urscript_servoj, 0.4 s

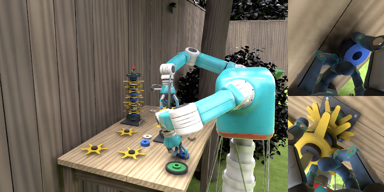R joints 114 26 -90 89 -62 67 8, 404 57 174, -10 17 -98, -32 -94 -13, 32, tips 0 -63 123, -11 0 103, 0 -18 79, -61 0 123. L joints 48 79 -64 130 -89 72 -39, 279 283 4, -27 -20 -94, -9 -97 24, 12, tips 0 42 123, -12 0 104, 0 17 78, -37 0 124. Torso joints 305. Base. Camera 24 1330 543, 37 -90 -22, -92 -39 1
servoj([1.9821, 0.4538, -1.5718, 1.5534, -1.0833, 1.1704, 0.1378]) # right
rq_move(190) # right
set_thumb([0.000, -0.063, 0.123]) # right
set_index([-0.011, 0.000, 0.103]) # right
set_middle([0.000, -0.018, 0.079]) # right
set_ring([-0.061, 0.000, 0.123]) # right
servoj([0.8437, 1.3703, -1.1222, 2.2602, -1.5469, 1.2622, -0.6876]) # left
rq_move(232) # left
set_thumb([0.000, 0.042, 0.123]) # left
set_index([-0.012, 0.000, 0.104]) # left
set_middle([0.000, 0.017, 0.078]) # left
set_ring([-0.037, 0.000, 0.124]) # left
set_torso([0.305])
set_base([0.000, 0.000, 0.0000])

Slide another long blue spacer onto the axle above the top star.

servoj([1.9953, 0.5214, -1.5465, 1.5609, -1.0542, 1.2238, 0.0957]) # right
set_index([-0.012, 0.000, 0.102]) # right
set_middle([0.000, -0.017, 0.079]) # right
servoj([0.9274, 1.4394, -1.0400, 2.3220, -1.4016, 1.3284, -0.6443]) # left
rq_move(255) # left
set_thumb([0.000, 0.032, 0.120]) # left
set_index([-0.011, 0.000, 0.103]) # left
set_middle([0.000, 0.017, 0.079]) # left
set_ring([-0.029, 0.000, 0.123]) # left
